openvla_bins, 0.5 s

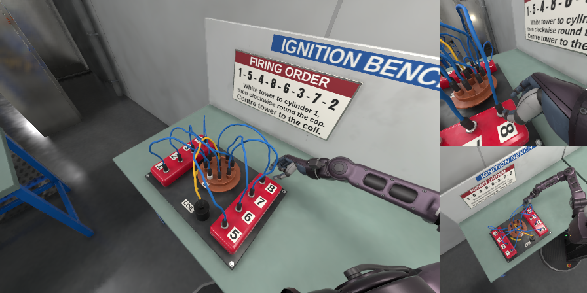R 189 91 596, -72 56 41, -10 -66 74, 17, tips 13 19 104, 13 60 105, 5 37 62, -9 34 55, -19 33 48. Base. Camera 1424, 0 -70 -72

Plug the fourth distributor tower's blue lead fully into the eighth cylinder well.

113 132 128 137 120 123 54 128 128 128 128 128 128 128 128 128 128 128 128 128 128 129 128 128 128
